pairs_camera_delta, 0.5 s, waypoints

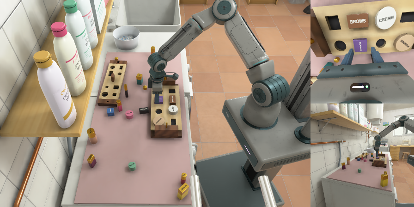R 10 -36 1316, 0 66 75, 1 75 -66, 54. Base. Camera 1038, -1 -66 -75

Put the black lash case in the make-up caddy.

position x=-64 y=+34 z=-27 rotation rx=-0.2 ry=-5.6 rz=-6.9 | base forward=+0 left=+0 turn_left=+0.0
